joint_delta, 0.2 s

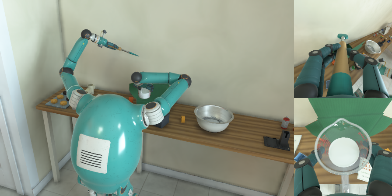R joints 119 51 -68 132 -118 102 11, 471 -42 253, 76 2 -65, 4 -100 0, 94, tips 0 -56 146, 12 57 147, -12 54 147. L joints 97 72 -11 93 -85 85 -70, 548 214 503, 65 -61 -46, -59 -78 21, 11, tips 0 15 145, 12 -14 146, -12 -13 146. Torso joints 433. Base. Camera -1131 -582 1027, 85 27 -45, 32 -95 3

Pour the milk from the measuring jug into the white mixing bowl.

R501499501499502501500485t500536496i500471499m500471498 L498501502500501499499490t500470482i500530482m500522490 B500496500
